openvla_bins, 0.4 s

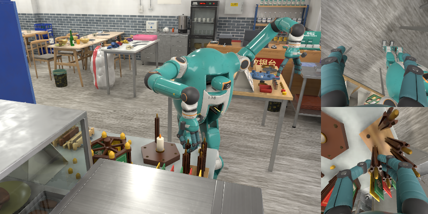R 115 171 1078, -1 92 39, 69 29 -66, 12, tips 0 -14 144, 12 15 146, -12 16 146. L 734 -196 1452, 0 92 39, -93 15 -35, 126, tips 0 75 145, 12 -74 147, -12 -74 147. Base. Camera 756, 0 -92 -39

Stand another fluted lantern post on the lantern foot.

128 117 123 128 128 128 0 128 128 128 128 128 128 128 128 128 128 128 128 128 128 128 255 128 128 128 128 128 128 128 128 128 128 128 128
